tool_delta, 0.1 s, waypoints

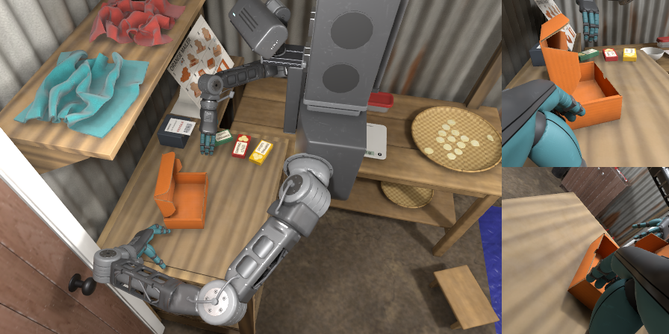R -175 1077 937, -14 99 0, 0 0 -100, 96, tips 15 -12 123, 21 106 124, 4 106 125, -12 107 122. L -299 1102 502, 50 86 8, 3 8 -100, 96, tips 15 12 123, 21 -105 125, 4 -107 125, -13 -107 121. Base. Camera 1216, -1 80 60, 100 2 0

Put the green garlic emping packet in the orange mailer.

R499500500t500500500i500500500m501500500r500500500 L495524494500500499499t500500501i500500500m500501500r500501500 B500477500
